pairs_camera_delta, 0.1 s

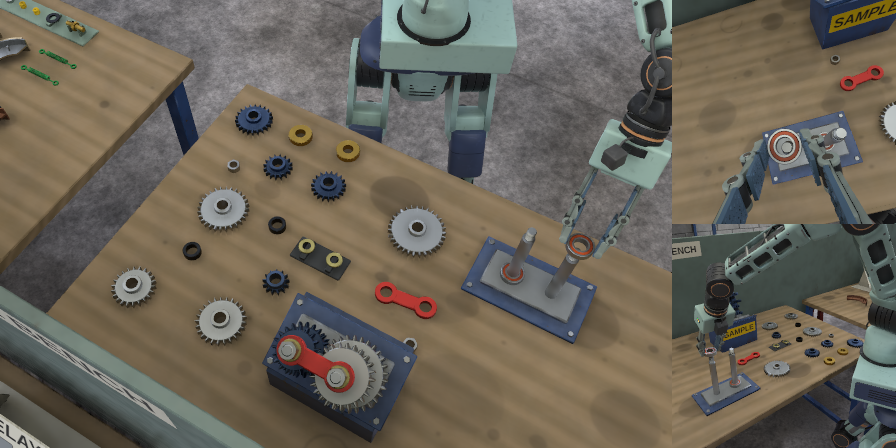R 396 20 1060, -23 81 54, -86 -43 27, 43. Base. Camera 1131, 0 -52 -85

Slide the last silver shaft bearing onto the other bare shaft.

position x=+0 y=+7 z=+12 grip=-10 | base forward=+0 left=+0 turn_left=+0.0
